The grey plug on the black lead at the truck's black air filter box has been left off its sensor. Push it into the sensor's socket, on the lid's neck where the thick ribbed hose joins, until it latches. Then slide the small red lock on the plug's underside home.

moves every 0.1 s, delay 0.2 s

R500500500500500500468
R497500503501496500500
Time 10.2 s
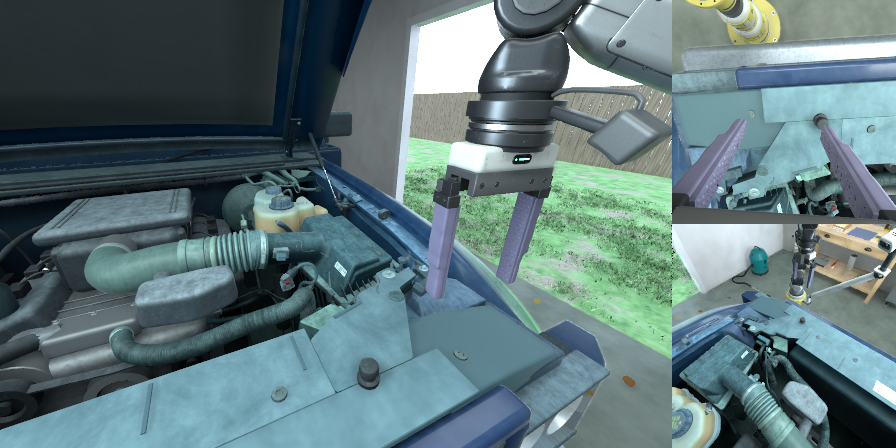C524 R536547311500600500404500472080e590521279

R493500507502490501500
R489501512504483501500
R485501517506476501500
R480502520507470500500
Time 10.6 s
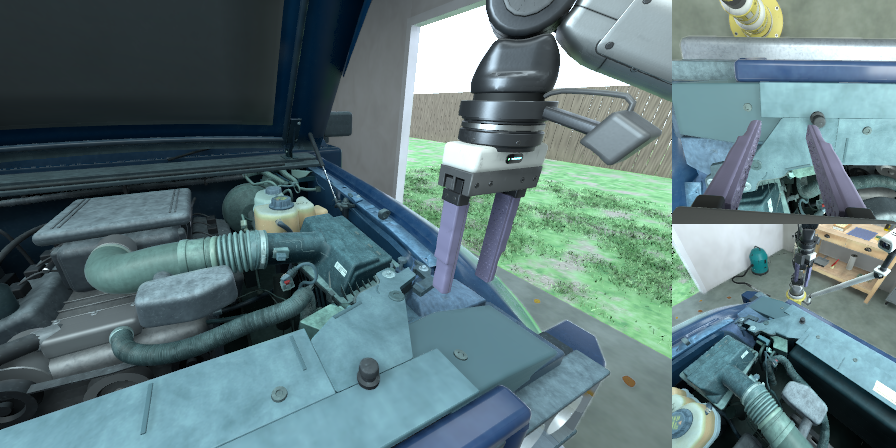C524 R534547313499600502408500462048e589521280

R478503523508467500500
R477504524509465499500
R477504525510465498500
R476506524510465498500
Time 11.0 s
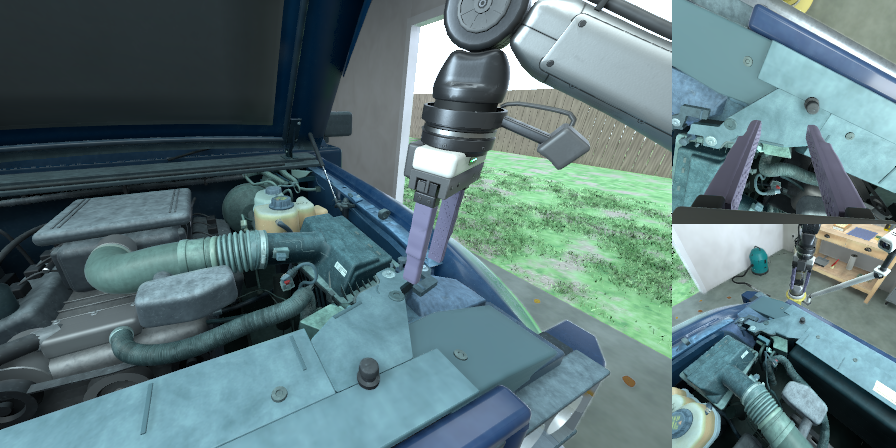C524 R525548323495599512435506424048e582525284

R477506524510465497500
R477507525511465496500
R476508525511465495500
R476509524512466495500
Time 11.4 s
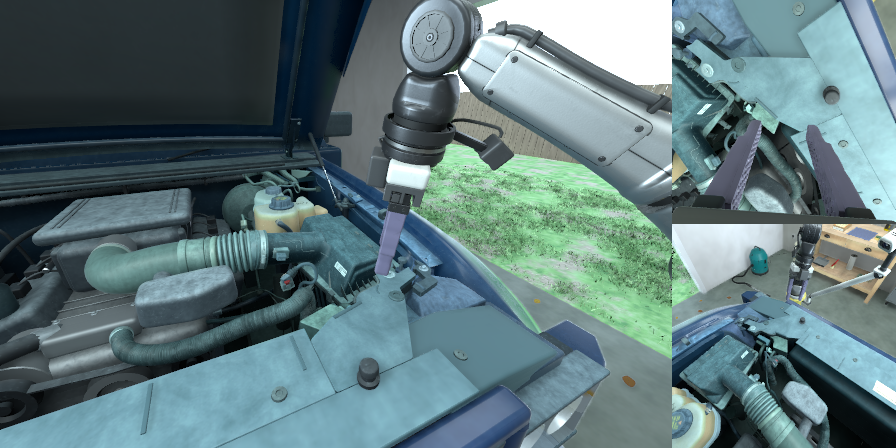C524 R515551333490597523483522404048e574531288

R476510524512466494500
R477511524513466493500
R476513525513467493500
R476512524514467493500
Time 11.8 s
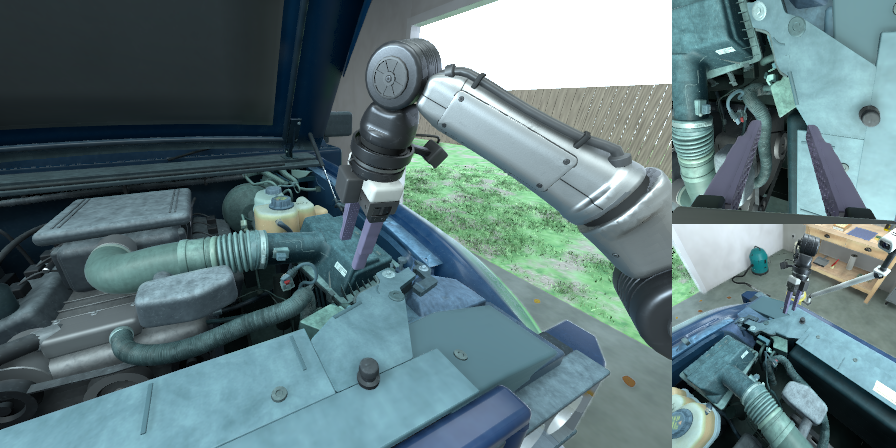C524 R504555344483593533535537414048e568536292

R476514524515467492500
R476513524515468491500
R476515524515469490500
R476517524516469490500
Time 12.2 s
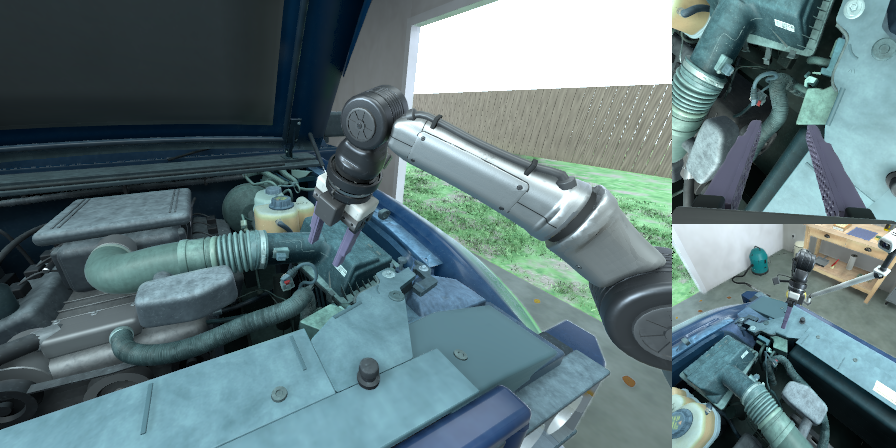C524 R494561355475587542575545452048e565539295

R476517524517469490500
R476519524518470489500
R476519523518471489500
R477519522518473489500
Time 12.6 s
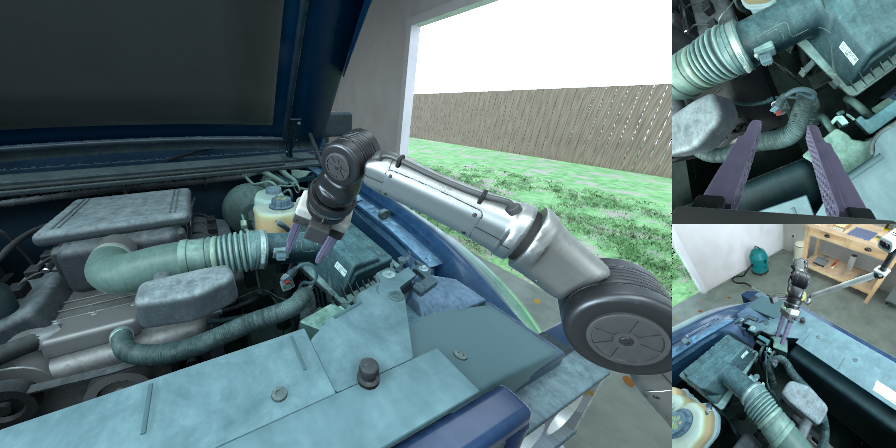C524 R482570367466579550593534510048e561545299

R478519521517475489500
R481517518516478490500
R484515516514482492500
R488511513511486494500
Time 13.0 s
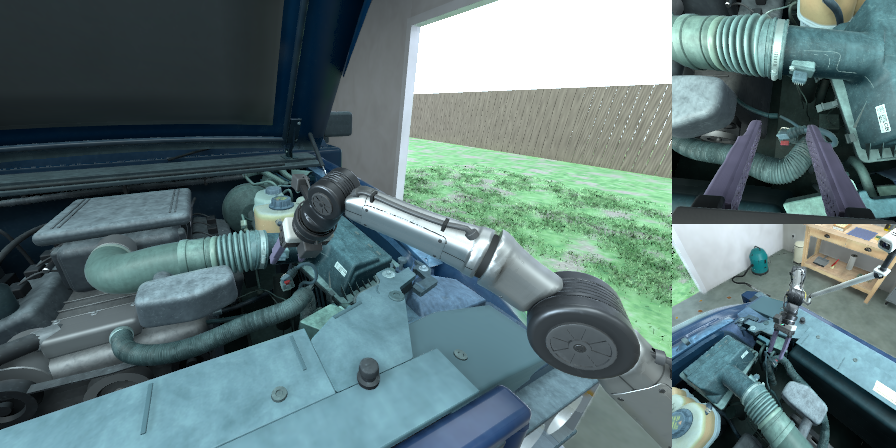C524 R473577375459573555587514547048e558550302

R491510509508490495500
R494504505505494497500
R497502502
hold
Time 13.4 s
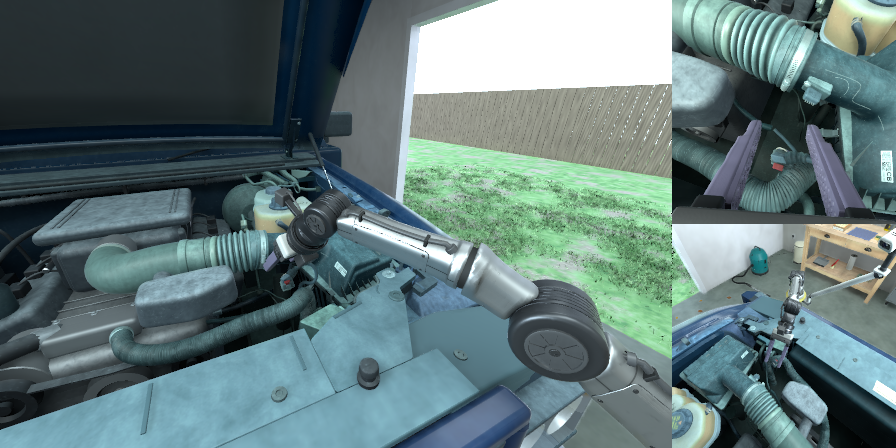C524 R468582381455568557576497565048e555556305

hold
R497507502498500503500
R495514504497500504500
R497515503497500503500
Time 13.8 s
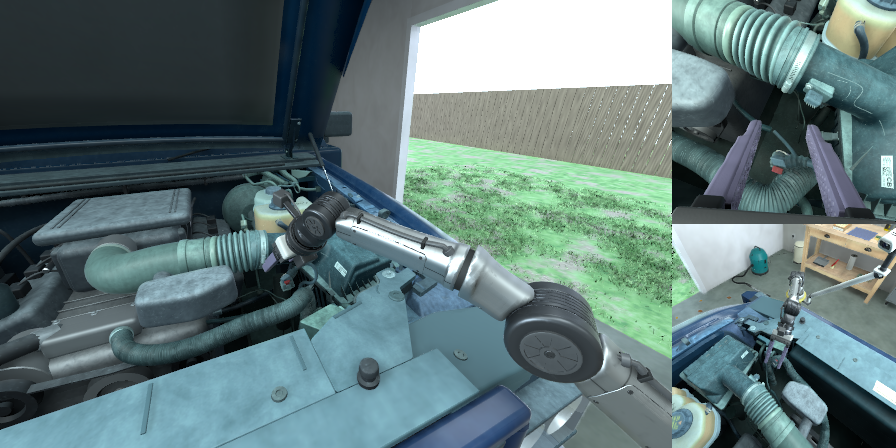C524 R467584381453568556576499565048e556556305

R500513498497501502500
R506509493496502501500
R509506488494502500500
R511503487493502499500
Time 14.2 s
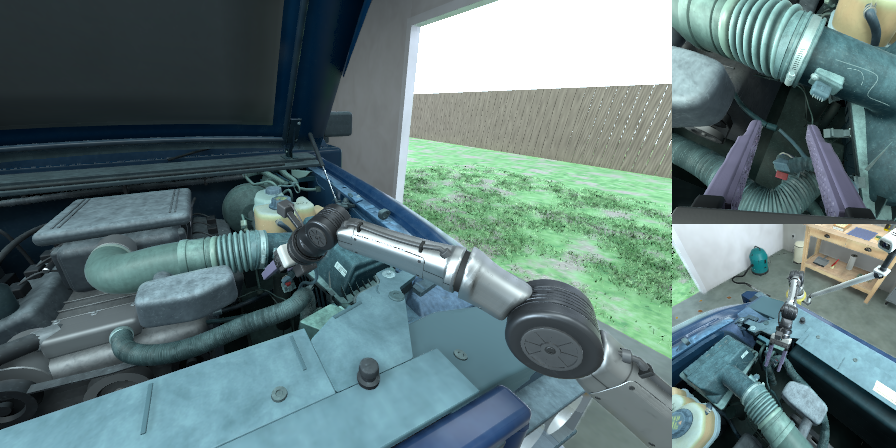C524 R467589380452569554577505564048e557554305

R512504486493502498500
R512504486493503498500
R511504486492503499500
R510503487493502499500
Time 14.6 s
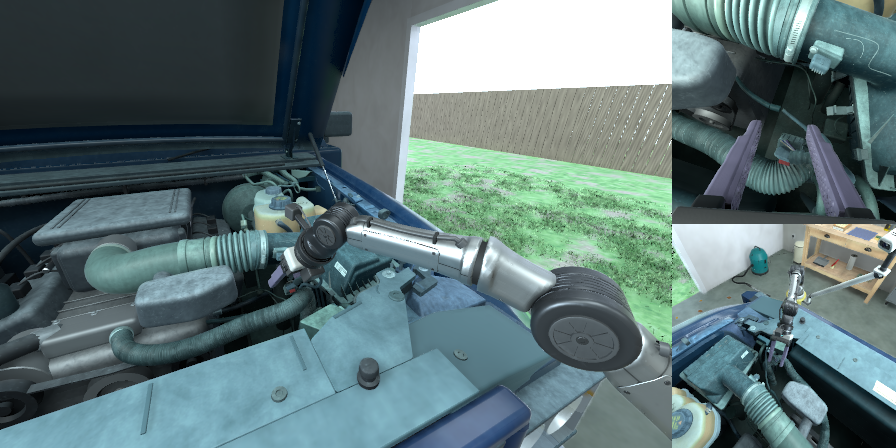C524 R472590375454574549579509561048e560550303

R509502489495502499500
R505501493497501499500
hold
hold
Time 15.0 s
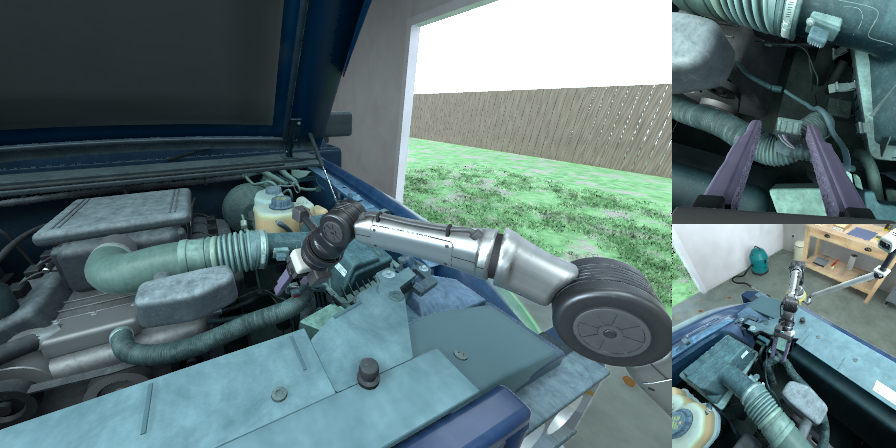C524 R476592370457579543581513557048e563546301

R500500500500500500460
R500500500500500500460
R500500500500500500460
R500501500500500500471
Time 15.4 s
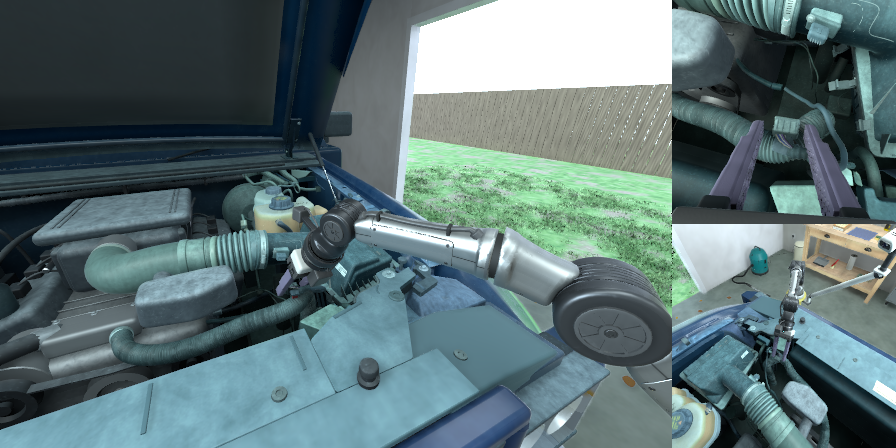C524 R476592370457580543581513557029e563546301

R499501502500501501500
R497499509503503503500
R494497517506506506500
R491495523509508508500
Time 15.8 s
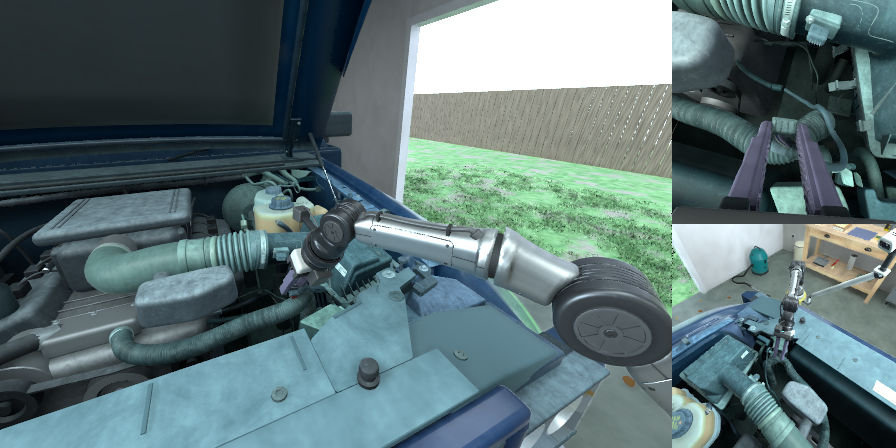C524 R475592371457578545582514556026e562546302

R490496527511510510500
R490499528512511511500
R490501528512510510500
R491502524510508509500
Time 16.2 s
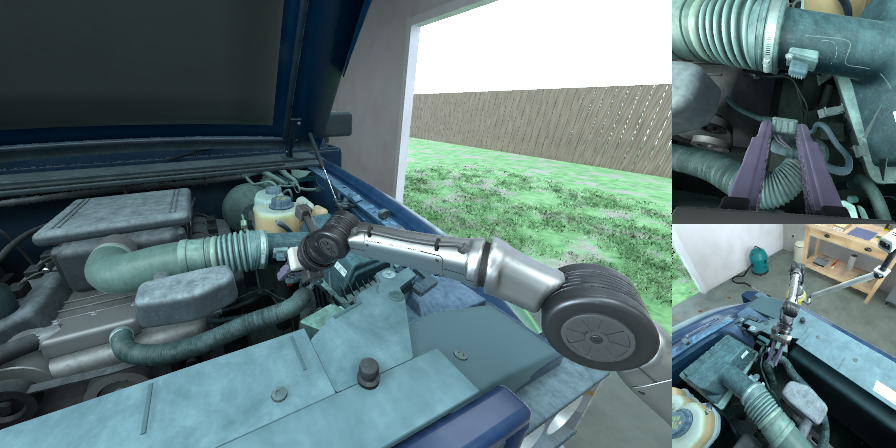C524 R472590383455564563588517545026e560549302

R493501519508507508500
R495501511505504505500
hold
hold
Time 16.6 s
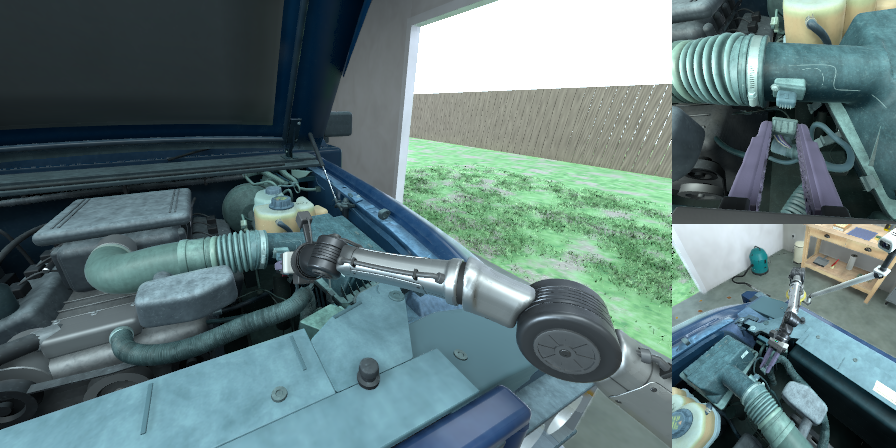C524 R469591391456551574590521538026e557555304

R500500501
hold
R499499504501499500500
R498499507502499500500
R497499508
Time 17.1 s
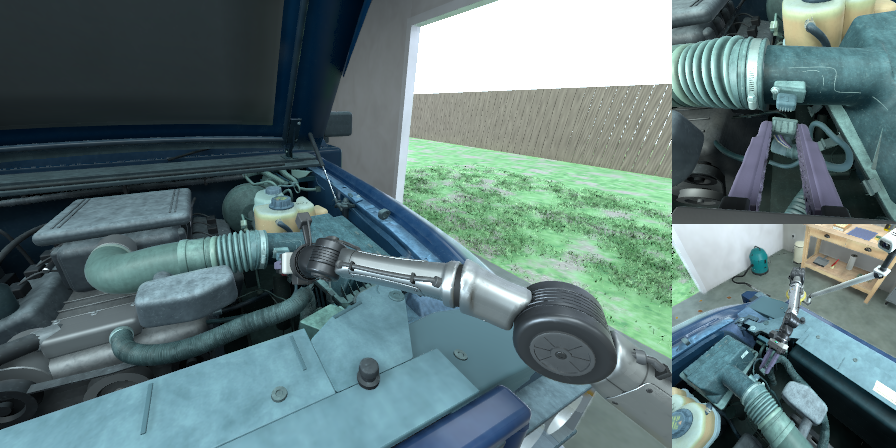C524 R469590391456551574590521539026e557555304

R496499507501499501500
R497499507
R497500507
R498500506
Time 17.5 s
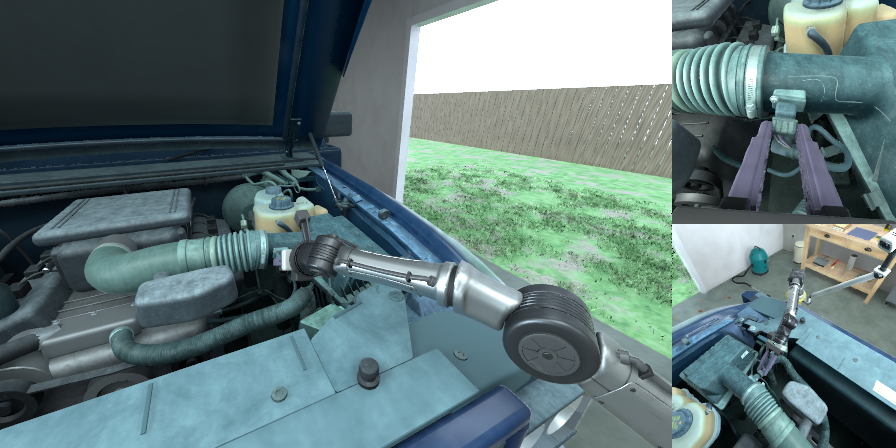C524 R468590394455549575589521540026e556557306

R498499505
R498500506
hold
hold
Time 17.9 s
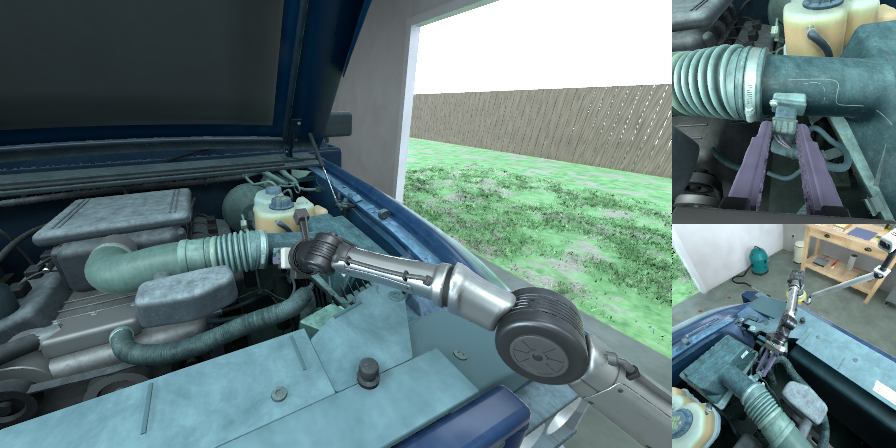C524 R467590395455550574589521540026e555559307

R499500503
R500500501
R501500499
R502501497
hold
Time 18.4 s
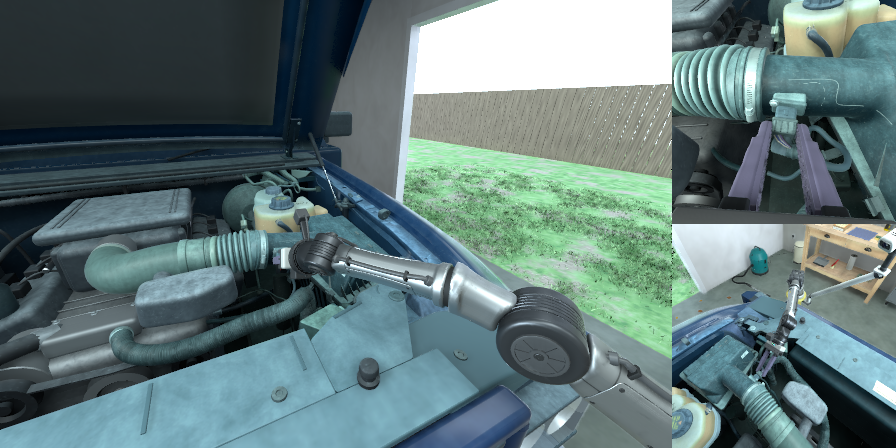C524 R467590395455550575589521540026e555559307

hold
R500500500500500500500
hold
hold
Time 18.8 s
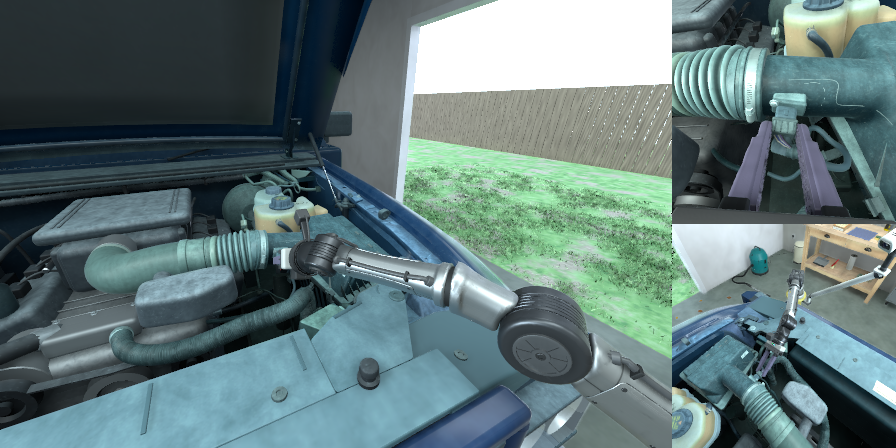C524 R467590395455549575589521540026e555558306

hold
R500500500500500500517
hold
hold
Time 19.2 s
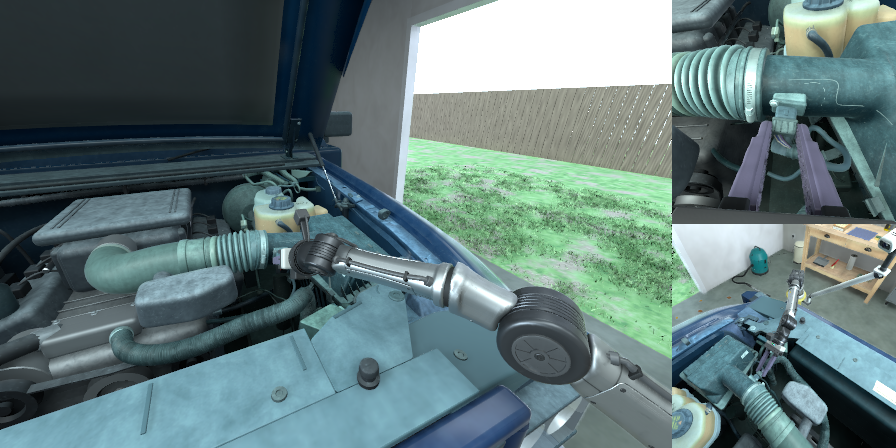C524 R466589395455549574589521540032e555559307

hold
R501500500500500500514
R502500498503499497500
R504500496507497493514
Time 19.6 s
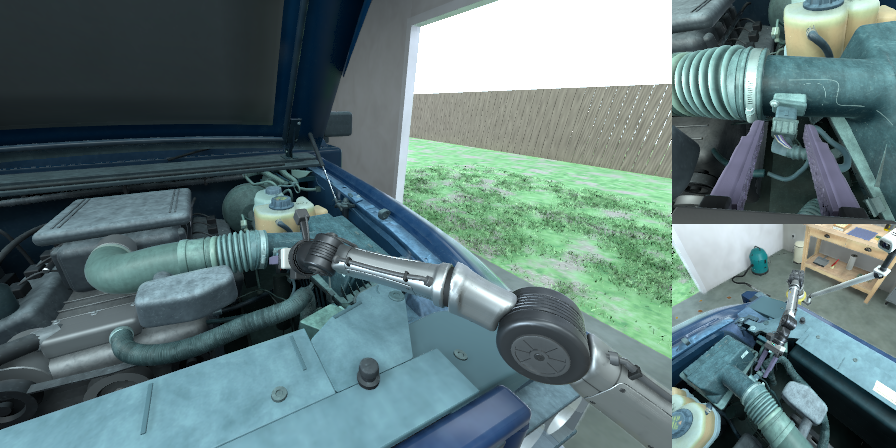C524 R467590395455549575589521540056e555559307

R504500495509496490500
R505499497510496488511
R505499498511495487500
R504499498512495487500
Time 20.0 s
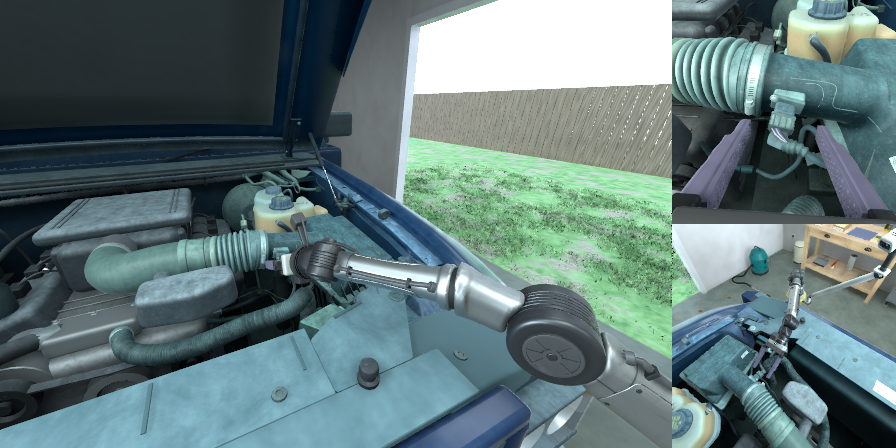C524 R469590394458546578589503546080e556556304

R504499498512495487500
R505499498511496487500
R504498498511496487500
R504499498511495487500
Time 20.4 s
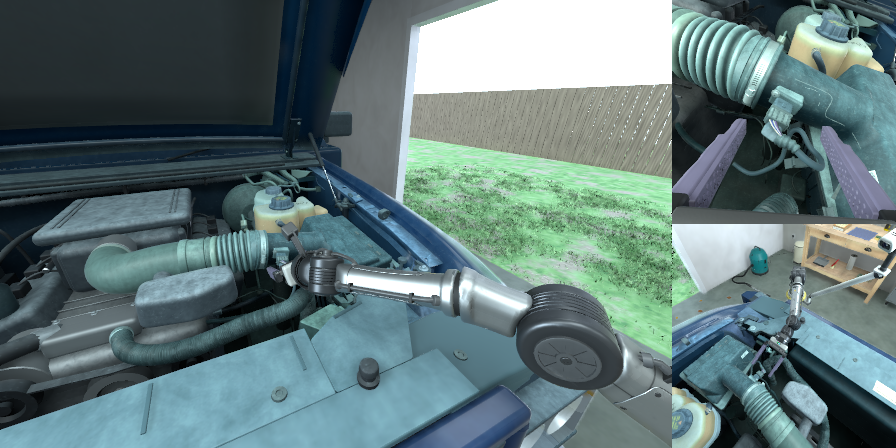C524 R471589393460540582584479551080e557555302

R505499499512495487500
R505499500512495487500
R505499501511496487500
R506498502511496487500
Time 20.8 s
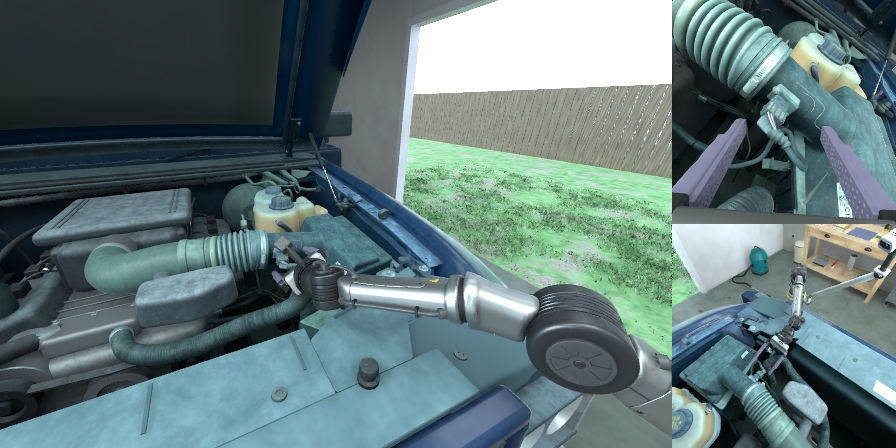C524 R473589392461532586571451550080e558553300

R506498502510496488500
R505499502508496491500
R502500501505498494500
hold
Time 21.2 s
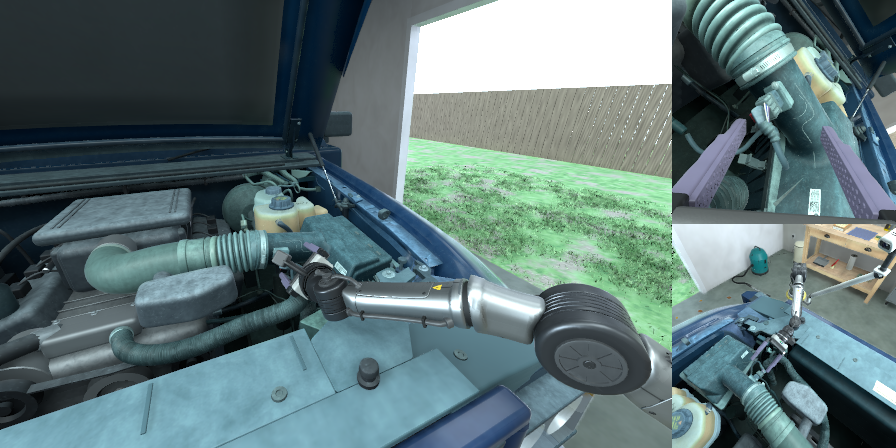C524 R475588393461526588559434546080e559553300

R500500500
hold
hold
R499500502501500501500
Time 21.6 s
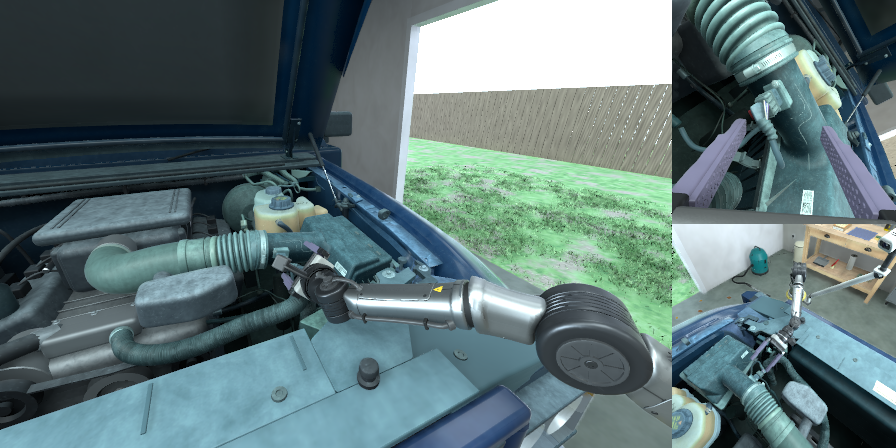C524 R476588393461525589557430544080e559553300

R498499504502500501500
R498499506502500501500
R498498507503501501500
R498499507503501501500
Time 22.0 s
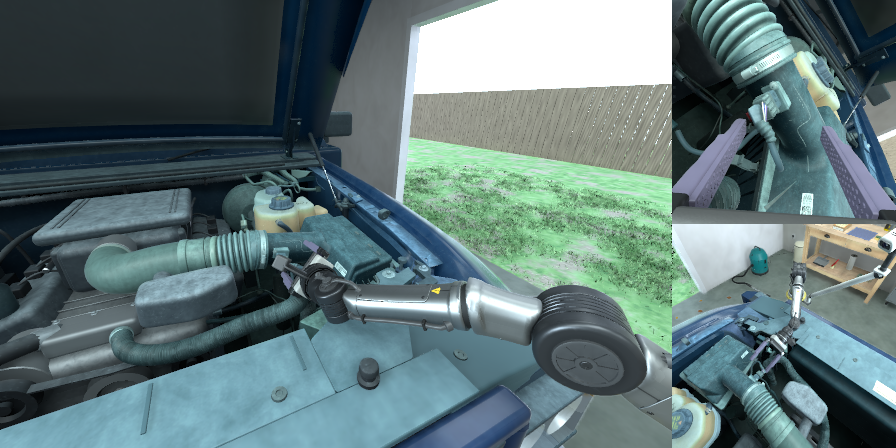C524 R475588394461523589557430543080e559554300

R498500506502500501500
R499499505
R500499504501501501500
R500499503
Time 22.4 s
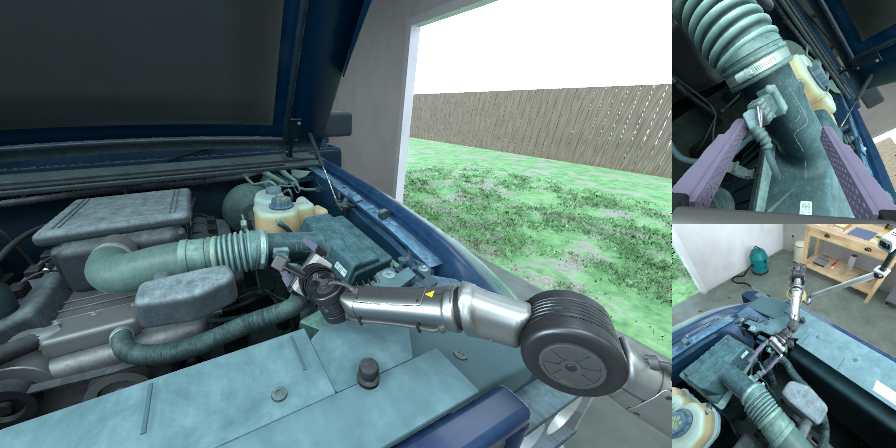C524 R474587397461520590558429541080e558556302

hold
hold
R501499499499500499500
R503500493497500499500
R505501485495500499500
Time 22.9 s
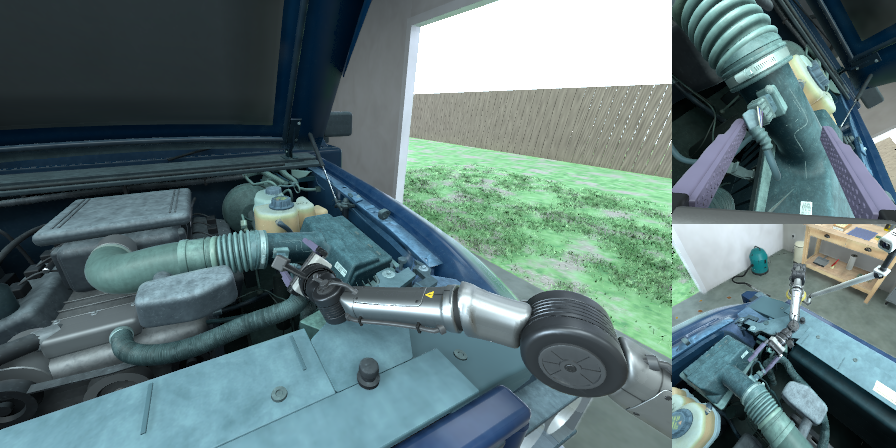C524 R474587397461520590558429541080e558556302

R505501478495499498500
R504497472496499498500
R504495469
R503493471
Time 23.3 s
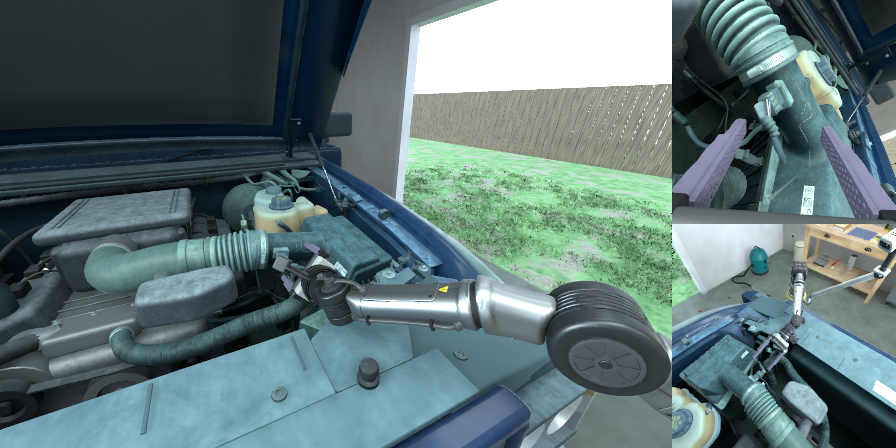C524 R476587389461526588556431546080e560551298

R502495475
R501496485
R501498495
hold
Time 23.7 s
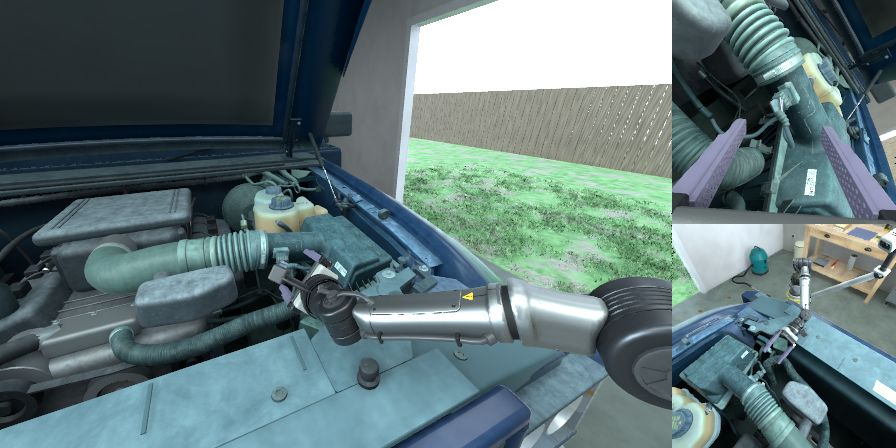C524 R477585377461527588556431546080e563545291

hold
hold
hold
hold
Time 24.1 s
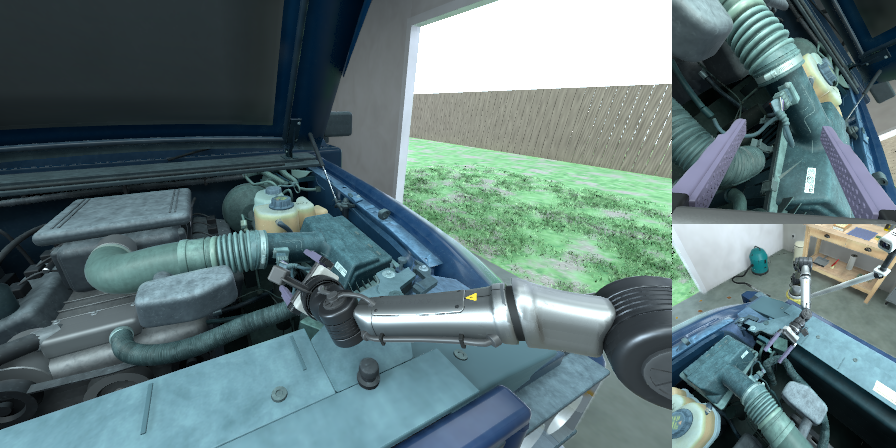C524 R478585377461527588556431546080e564544290

hold
hold
hold
hold
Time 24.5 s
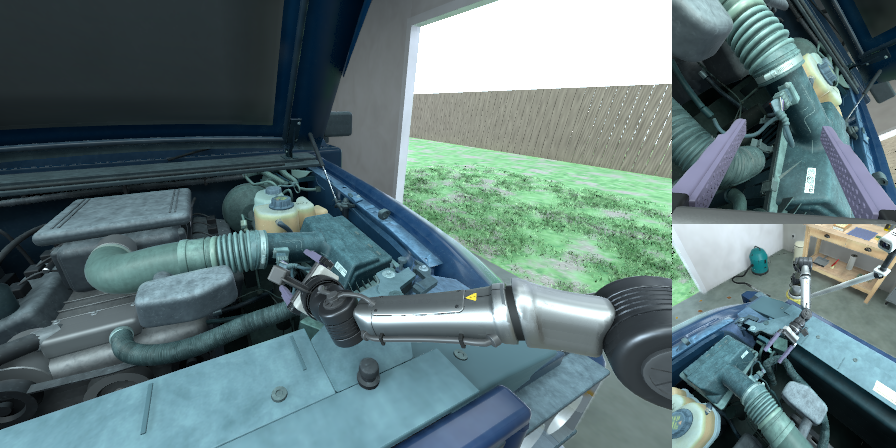C524 R478585377461527588556431546080e564544290

done
